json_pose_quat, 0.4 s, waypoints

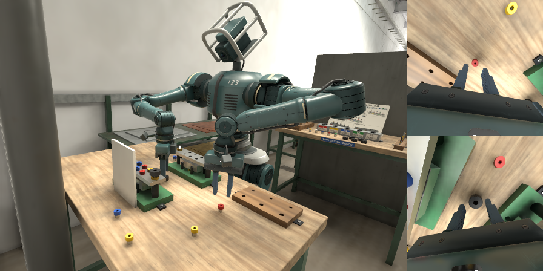R 396 -27 43, 0 0 -100, -70 -71 0, 46. L 379 260 73, -1 0 -100, 50 -86 0, 31. Base. Camera 854 651 402, -68 -69 -25, -72 69 5
{"right": {"position": [0.396, -0.027, 0.043], "rotation": [0.000, -0.925, 0.381, 0.002], "gripper": 0.046}, "left": {"position": [0.379, 0.260, 0.073], "rotation": [0.000, 0.965, 0.261, -0.004], "gripper": 0.031}, "base": [0.000, 0.000, 0.000]}

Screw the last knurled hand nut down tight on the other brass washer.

{"right": {"position": [0.395, -0.028, 0.040], "rotation": [0.002, -0.924, 0.382, 0.001]}, "left": {"position": [0.379, 0.259, 0.070], "rotation": [0.000, 0.966, 0.259, -0.003]}}
